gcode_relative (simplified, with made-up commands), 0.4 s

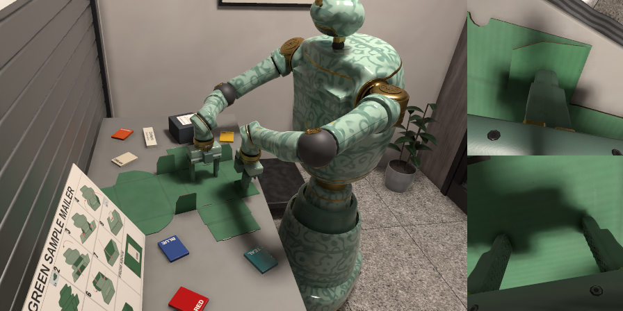R 517 -67 15, 0 5 -100, -100 -2 0, 75. L 410 43 27, -1 -14 -99, -2 99 -14, 0. Base. Camera 887 953 790, -36 -77 -53, -92 40 5

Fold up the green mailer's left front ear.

T1 G91 G1 X2.2 Y0.6 Z10.0 A-0.3 B-0.2 C-0.1 S75.3
T2 G91 G1 X0.0 Y-1.2 Z-3.3 A-0.1 B0.0 C0.0 S10.0
